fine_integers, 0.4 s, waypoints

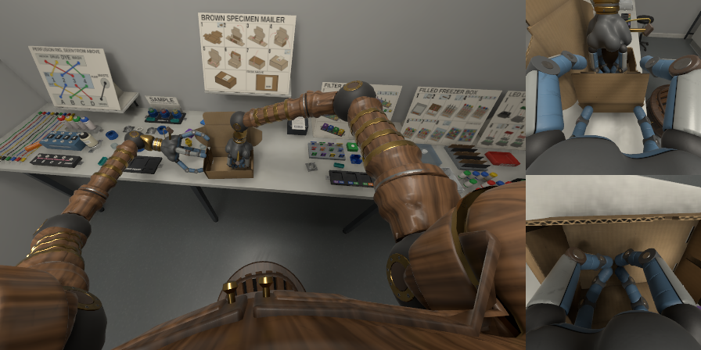R 702 41 15, 1 13 -99, 79 61 9, 13, tips 0 -15 172, 18 -1 175, 0 18 175, -14 -1 172. L 704 199 120, -10 -93 -35, -73 -17 66, 133, tips 0 74 179, 74 0 179, 1 -79 178, -79 0 178. Base. Head -8 56. Camera 105 -8 765, 56 -8 -83, -14 -99 0
70159,4086,1545,-13536,-27724,-1932,1338,0,-1502,17162,1783,-56,17468,49,1796,17460,-1441,-116,17240,70442,19943,12039,17608,-8446,4557,13277,0,7371,17878,7376,48,17872,53,-7866,17839,-7895,5,17832,0,0,0,-1382,9689

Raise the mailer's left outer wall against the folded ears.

70020,4123,53,-13522,-27673,-1952,2680,0,-2481,17759,2216,8,17706,-50,2221,17749,-2337,-17,17740,70575,20642,12085,15491,-7404,5062,11883,0,6656,17879,6652,48,17872,-22,-6977,17838,-6702,20,17873,0,-10,-1,-1377,9689
